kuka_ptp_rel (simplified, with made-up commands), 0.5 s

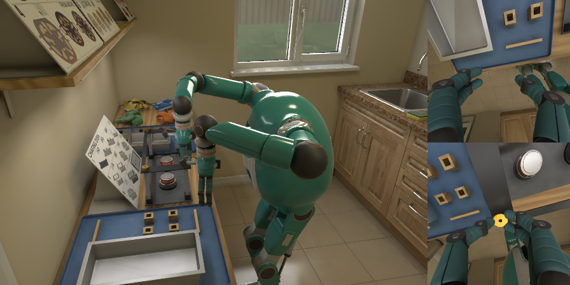R joints 117 24 -80 82 -72 87 5, 414 92 186, 0 0 -100, -23 -97 0, 14, tips 0 -15 144, 12 17 146, -12 15 146. L joints 86 98 -60 121 -72 93 -58, 360 342 199, 0 1 -100, -25 -97 -1, 57, tips 0 38 145, 12 -37 147, -12 -37 147. Torso joints 474. Base. Camera 456 1148 775, -13 -89 -43, -99 15 -1

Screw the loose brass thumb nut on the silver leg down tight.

R: PTP_REL {A1 5.27, A2 0.74, A3 -7.05, A4 -0.48, A5 6.37, A6 -5.03, A7 58.85}
R: GRIP(0.2)
L: PTP_REL {A1 0.32, A2 0.31, A3 0.28, A4 0.14, A5 0.22, A6 0.15, A7 0.02}
L: GRIP(57.6)
SET_torso({t1 -1.4})
